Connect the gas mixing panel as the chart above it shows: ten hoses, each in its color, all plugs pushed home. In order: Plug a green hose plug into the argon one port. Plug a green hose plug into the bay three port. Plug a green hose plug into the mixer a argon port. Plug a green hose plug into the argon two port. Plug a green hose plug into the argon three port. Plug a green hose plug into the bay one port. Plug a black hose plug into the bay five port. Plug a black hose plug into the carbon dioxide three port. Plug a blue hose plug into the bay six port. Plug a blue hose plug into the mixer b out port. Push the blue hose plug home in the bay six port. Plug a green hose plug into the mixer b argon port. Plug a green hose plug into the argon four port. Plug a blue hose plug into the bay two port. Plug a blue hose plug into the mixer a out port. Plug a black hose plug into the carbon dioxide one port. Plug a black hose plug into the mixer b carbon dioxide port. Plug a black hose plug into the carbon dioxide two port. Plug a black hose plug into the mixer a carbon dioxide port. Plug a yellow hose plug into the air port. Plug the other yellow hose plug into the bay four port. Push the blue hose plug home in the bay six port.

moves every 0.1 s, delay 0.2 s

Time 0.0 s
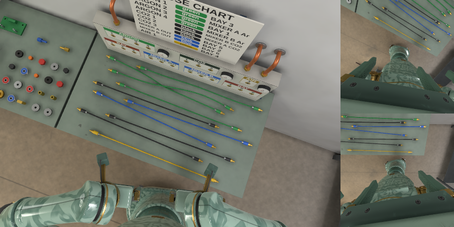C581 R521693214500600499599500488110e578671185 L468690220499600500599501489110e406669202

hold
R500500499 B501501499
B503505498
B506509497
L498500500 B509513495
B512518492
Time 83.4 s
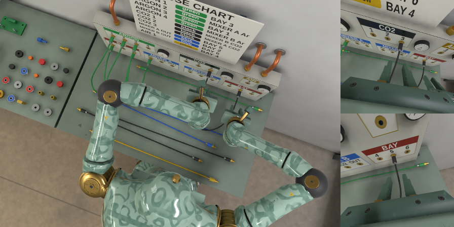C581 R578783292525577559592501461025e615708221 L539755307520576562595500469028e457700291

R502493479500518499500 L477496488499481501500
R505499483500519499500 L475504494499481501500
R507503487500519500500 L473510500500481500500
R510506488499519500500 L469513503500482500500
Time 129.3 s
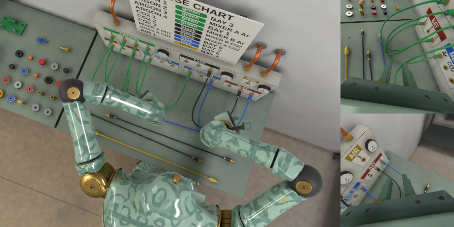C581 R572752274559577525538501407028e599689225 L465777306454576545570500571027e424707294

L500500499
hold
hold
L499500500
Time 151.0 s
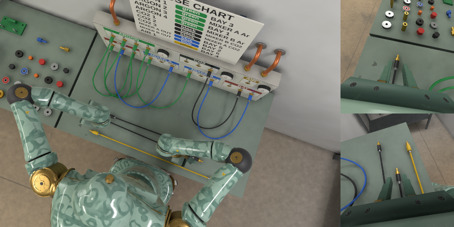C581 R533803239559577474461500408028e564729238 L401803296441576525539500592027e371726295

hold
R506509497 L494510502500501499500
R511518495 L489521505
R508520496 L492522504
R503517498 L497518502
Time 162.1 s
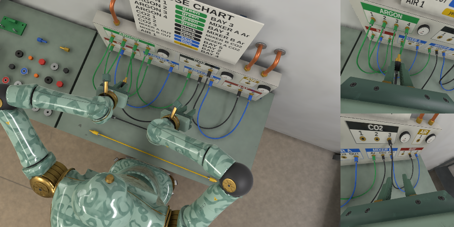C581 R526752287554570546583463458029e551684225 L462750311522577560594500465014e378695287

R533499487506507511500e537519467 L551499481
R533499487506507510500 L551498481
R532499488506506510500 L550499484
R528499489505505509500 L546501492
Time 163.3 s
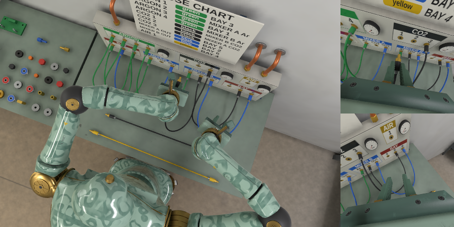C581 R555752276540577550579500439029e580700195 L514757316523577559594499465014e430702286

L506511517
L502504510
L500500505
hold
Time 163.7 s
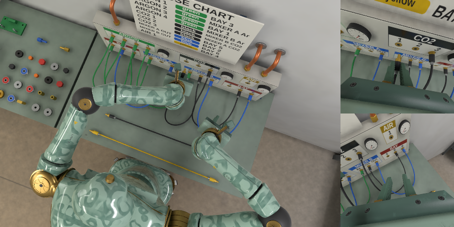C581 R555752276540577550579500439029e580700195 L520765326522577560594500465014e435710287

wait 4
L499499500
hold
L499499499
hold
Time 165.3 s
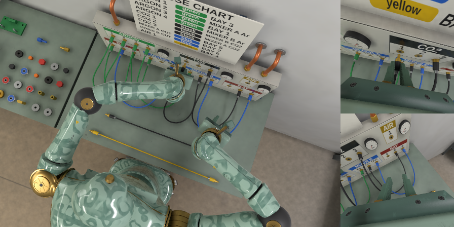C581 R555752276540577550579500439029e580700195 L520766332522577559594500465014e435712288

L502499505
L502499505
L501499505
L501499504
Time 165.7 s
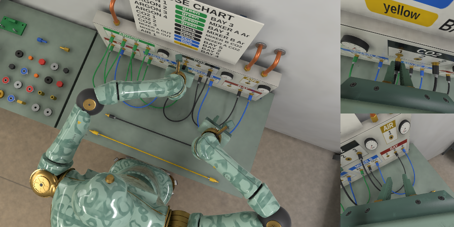C581 R555752276540577550579500439029e580700195 L521766334523577559594500465014e437714287

hold
hold
L502499507
L503499511
L504499512
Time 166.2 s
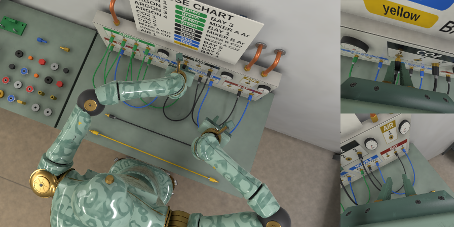C581 R554752276540577551579500439029e580700195 L521766335522578559594500465014e437714287

L505499515
hold
hold
L501499504
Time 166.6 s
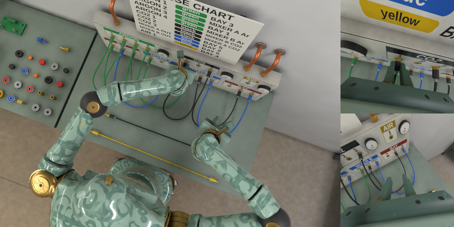C581 R554752276540577551579500439029e580700195 L522766337522579558594500465015e440716286

L498499498
L498499497
hold
hold
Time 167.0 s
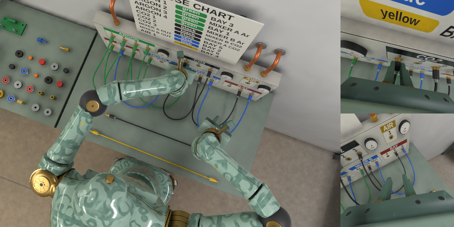C581 R555752277540577550579500439029e580700195 L522766337522578559594500465014e438715287

hold
L499498497500500500514
hold
hold
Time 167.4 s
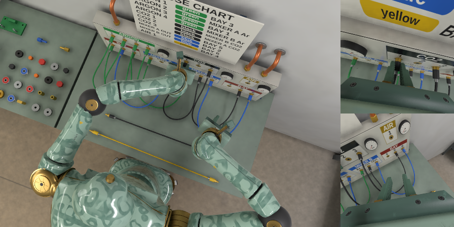C581 R555752277540577550579500439029e580700195 L522766337523577559594499465014e438715287

hold
L499499498
L495493488e492494503
L491487476
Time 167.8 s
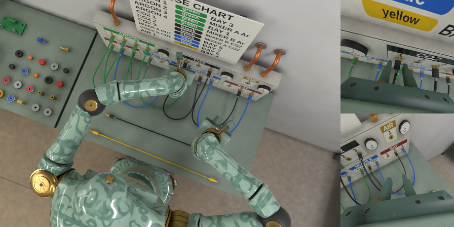C581 R555752276540577550579500439029e580700195 L521766336523577559594499465028e438714287

L488484467
L486483462
L483483458500497501500
R500500499500500500497 L480485455500493501497
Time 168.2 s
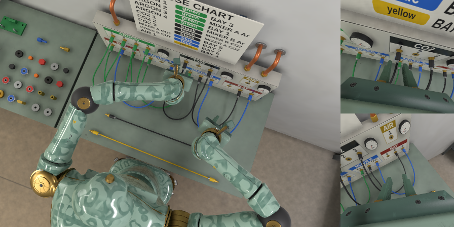C581 R555752276540577550579500439029e580700195 L518761327523577560593499465028e433709288

L477487453500489500500
R500500498500501500500 L475489455500485500500
R501503496501504500500 L471495462499483501500e500483489
R503507493501507500500 L466502471499482501500
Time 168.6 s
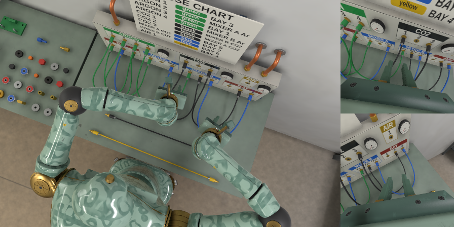C581 R555753276540577550579500439026e580700195 L510755309518576562596499473025e429697284

R505512489500511500500 L463509483500481501500
R508516485499515500500 L462515492500481501500
R514518481500517500500 L464519496499481500500
R517518478500517500500 L466520496499480500500
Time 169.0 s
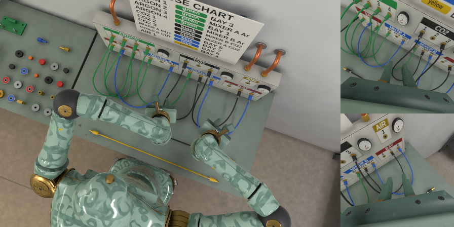C581 R556756273545577546572500431026e580700196 L496755296501576565600499499025e428691281

R515518479500517500500 L467520496500480501500
R510519481500518500500 L468520495500481501500
R504519482500518500500 L470520495500482501500
R502519483500518500500 L472520495500482500500
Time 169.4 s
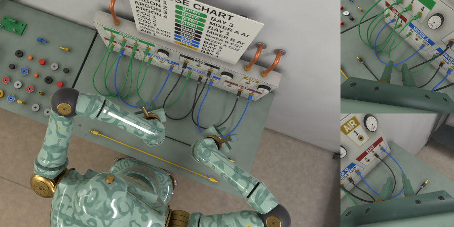C581 R563764265555577533552501414026e581702196 L481764295483576562596499528025e426693283

R501519484499517500500 L474519494500481500500
R501519484499517500500 L475519493499481500500e498517510
R503519483500518500500 L472520494499481500500e493517512
R505519482500518500500 L469520495500482501500e490516512
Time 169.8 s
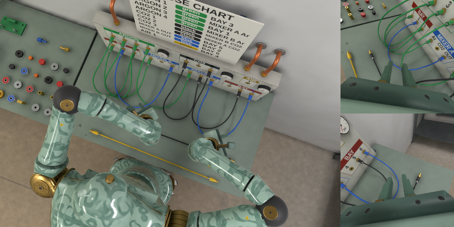C581 R564773257562577517527500404026e580704203 L468772293466576555585499553025e425697286

R506518481500517500500 L469519494500482501500e489518512
R507519481500517500500 L469519494500482500500
R507519481500518500500 L469519495500481500500
R506519481500517500500 L470520495500481500500
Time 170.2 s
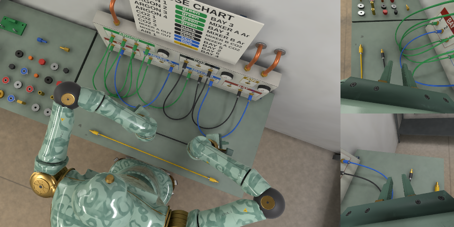C581 R566781249564577500500500400026e580708207 L455781290452577543567500575025e421705291

R506520482500516500500 L471521494500483500500
R506522484500514500500 L474523495500486500500
R506527489499509500500 L481528498500491501500
R506530493500504500500 L488531500500496501500
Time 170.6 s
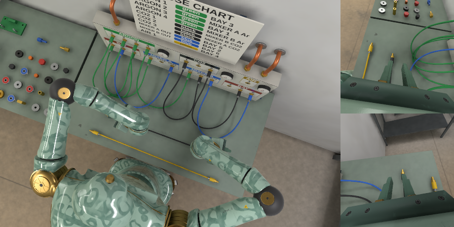C581 R569790241562577483474500403026e582714207 L442790288442577528543499590025e413714296

R504522497 L494522501
R501511499 L498511500
R499504499 L499504500500500499500
hold
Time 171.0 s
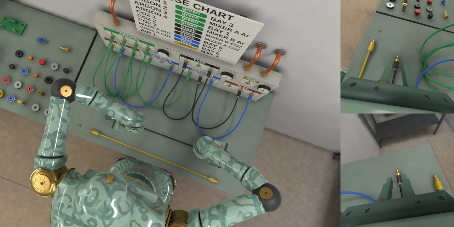C581 R572801238561576478465500406026e583722208 L436802288439576523535500594025e411723299

hold
R500499500
L500499499
hold
hold
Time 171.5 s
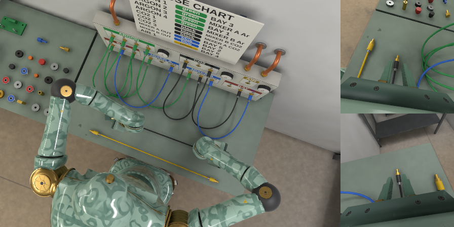C581 R572803238561577478466500406026e583722209 L436803288440577523535500594025e410723299

hold
hold
L501500500
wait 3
R504510498499501500500 L494511502
R508520496499502501500 L490521504499500500500
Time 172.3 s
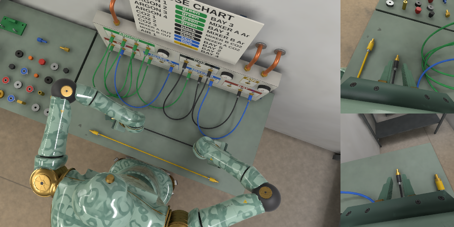C581 R572803238561577478466500406026e583722209 L436803288440577523535500594025e410723299

R506522497 L492522503e495519502
R502518498 L497518501
R500512499 L499512500
R500506500 L500507500
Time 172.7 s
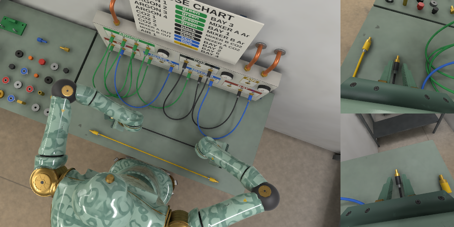C581 R574809237559577476464499407026e584726209 L434810290440577522535501594025e409729300

hold
L500501499500500500500
hold
R499501500500500500474 L500501500500500500474
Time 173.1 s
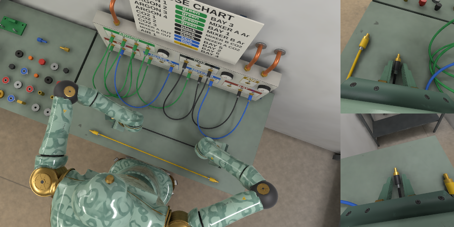C581 R574813237560577476464499407026e584729210 L433814290440577522535500594026e409731300

hold
hold
hold
hold
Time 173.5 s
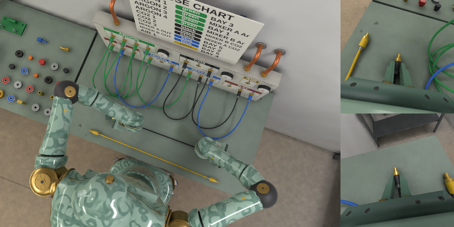C581 R574813237560576476464500407015e584729210 L433814290439576523535500594015e410731300

hold
R498487500500499501500 L501487498499501500500
R497473501500497501500 L503474499499503500500
R496465506500492500500 L504465502500508500500
R496464510500487499500 L505463505500513500500
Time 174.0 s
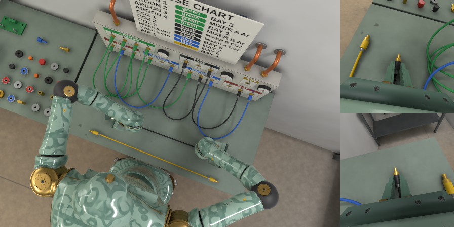C581 R574809238560577478465500406015e584727209 L434810290440576523536500593014e409730300

R496463512500484499500 L507463508500516500500
R496463513500483499500e500478487 L508463509500517500500
R494464514500482500500 L509464508500517500500
R492466515500482500500 L510466508500517501500
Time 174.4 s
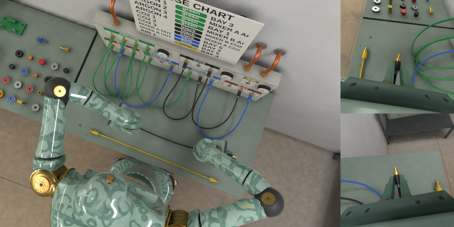C581 R572793242563577491485500401015e583716205 L437794293446577535555500584014e408715298

R489469517501482500500 L512468508500518501500
R485472518501482500500 L515472507500518501500
R481476520501482501500 L518477506500518502500e501484492
R478479522502482502500 L520480505500518502500
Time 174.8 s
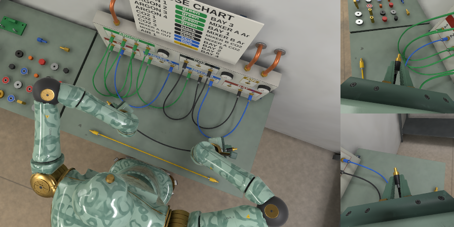C581 R568779249563577509513501401015e582708200 L442780296457576548576501565014e406701293

R475481523503482502500 L523482505500518502500
R473483523503482502500 L524484505500518503500
R473484524503482502500 L524485504499518503500
R472484524503481502500 L525485504499518503500
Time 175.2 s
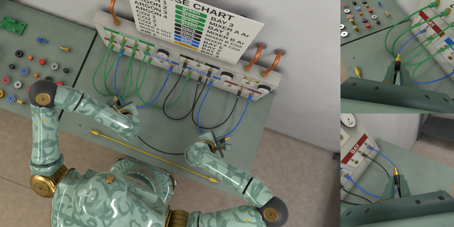C581 R558770259556578528540504408015e580703201 L451771299469575558590505542014e407694289

R471483524503481503500 L525485504500518503500
R471483523503482503500 L524485503500518503500
R472484523503482502500 L524485503499518502500
R471484524503482502500 L525485504499518502500
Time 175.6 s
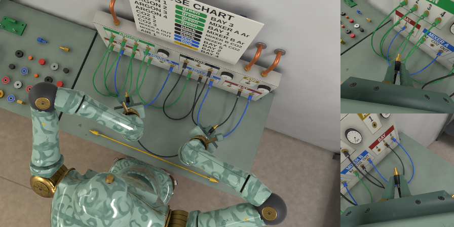C581 R545763270543578545563509423015e578701204 L462765300482574564598510516014e410690286

R471483523503482503500 L525485503500518503500
R472483523503482503500 L525485503500518503500
R474485523503483503500 L524489505499517503500
R477488525502484503500 L522494508499516503500
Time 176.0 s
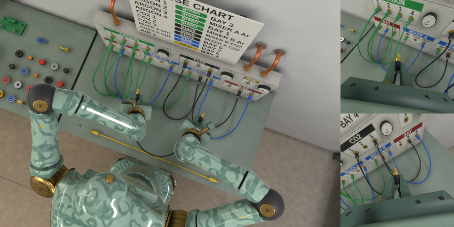C581 R533755280527577558582514444015e576700207 L473758302497575567598515489014e411687284

R485493528502488503500 L520504514500512503500
R493498530502492503500 L519513520501508502500
R501503533502495503500 L518524526501505503500
R506508534502498504500 L515532531501502503500
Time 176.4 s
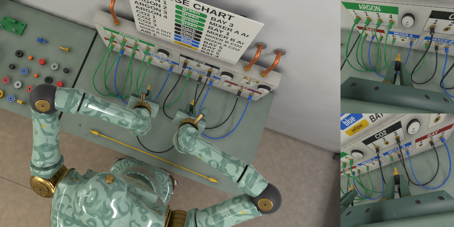C581 R524751291511576564591518462015e575701211 L483758307507575566593519469014e412688284

R508511533502500504500 L511537532501500502500e516530513
R508511531 L507538530501500502500e514533513
R507511527501500502500 L503539527
R506513523 L499540525501500501500
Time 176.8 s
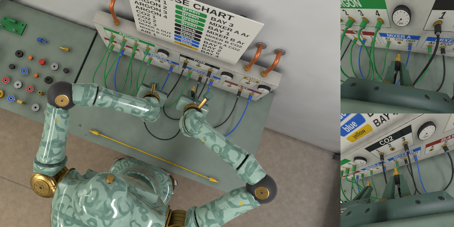C581 R526755306505575566591524466015e574706218 L490772320505575566591524466014e419699289

R504515522501501501500 L499537523
R502517523 L500533522501500500500
R501515521 L502524520
R501511517 L504515516
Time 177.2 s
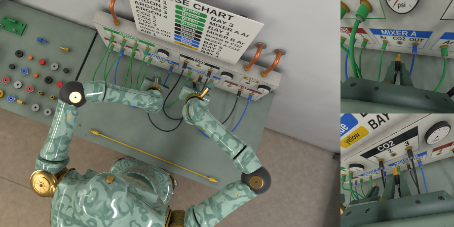C581 R528761317504574567591526466015e572711224 L490789331504574567590526466014e423712293

R502506510 L503506510
R502501504 L501501504
hold
hold
